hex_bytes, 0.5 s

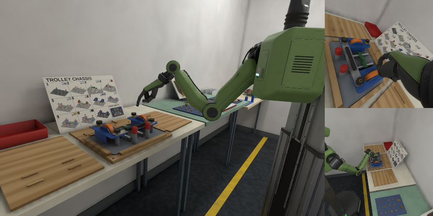R -50 225 884, 0 100 1, -100 0 7, 0, tips 33 78 94, 29 110 121, 5 40 64, -10 37 59. Base. Camera 383, 2 26 97, 100 -6 0

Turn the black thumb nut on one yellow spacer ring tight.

4ED9419D580C7E5A7AFFF800800800800800800800800800800800800800800800
